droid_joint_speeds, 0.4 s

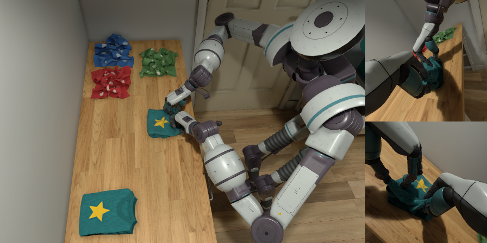R joints 61 66 -54 135 24 -67 60, 591 -229 840, 13 -1 -99, 98 14 13, 0, tips 17 43 153, 29 61 153, 11 65 156. L joints 69 34 -61 123 42 -55 14, 577 -112 856, 15 -25 -96, -47 84 -29, 23, tips 21 -37 153, 30 -79 154, 6 -83 154. Torso joints 426. Base. Camera 801 720 2019, -17 -59 -79, -98 20 5

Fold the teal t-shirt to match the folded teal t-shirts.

[0.00, 0.00, 0.00, 0.00, 0.00, 0.00, 0.00, 1.00, 0.000, 0.000, 0.000, 0.000, 0.000, 0.000, 0.000, 0.000, 0.000, 0.01, 0.09, -0.01, -0.04, 0.23, 0.29, -0.25, 0.62, -0.001, -0.001, -0.001, 0.000, -0.006, 0.000, 0.000, -0.001, 0.000, 0.000, 0.000, 0.000, 0.000]
